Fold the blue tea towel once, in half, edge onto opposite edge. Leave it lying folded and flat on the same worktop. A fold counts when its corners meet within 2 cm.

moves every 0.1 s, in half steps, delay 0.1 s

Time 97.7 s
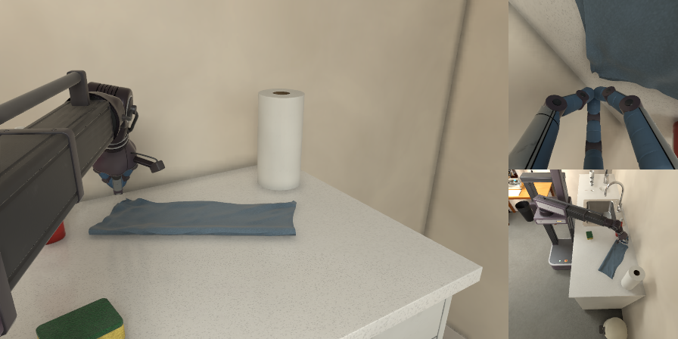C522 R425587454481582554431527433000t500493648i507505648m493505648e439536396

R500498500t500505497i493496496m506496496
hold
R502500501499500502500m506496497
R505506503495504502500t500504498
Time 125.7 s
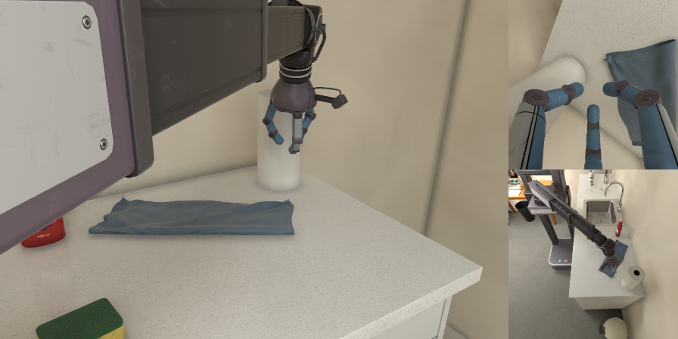C522 R518563456501594533421521442030t500477646i520511647m480511647e510505412

hold
hold
hold
hold
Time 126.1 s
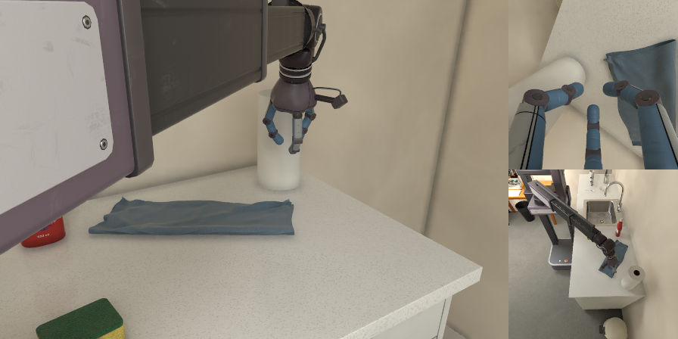C522 R518563456501594533421521442030t500477646i520511647m480511647e510505412

done
